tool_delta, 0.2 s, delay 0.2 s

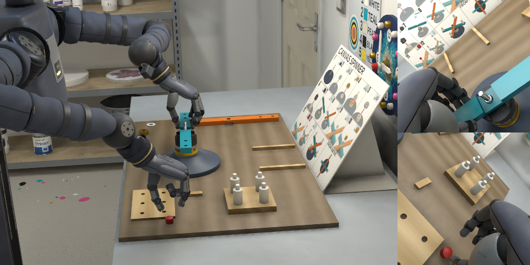R -90 659 1310, 1 100 0, 94 -1 33, 19, tips 15 23 124, 15 70 125, 6 44 75, -10 40 67, -22 39 59. L -62 606 1671, -1 100 -2, -100 -1 1, 21, tips 15 -29 124, 21 -65 125, 5 -65 125, -13 -64 122, -28 -61 109. Base. Camera 1569, -2 35 94, 100 4 0

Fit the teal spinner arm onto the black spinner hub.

R500500500500500500501t500499500i500500500m499500500r500500500l500500500 L499503500500500500485t504452473i499530486m500519491r501508497l500500500 B500500500
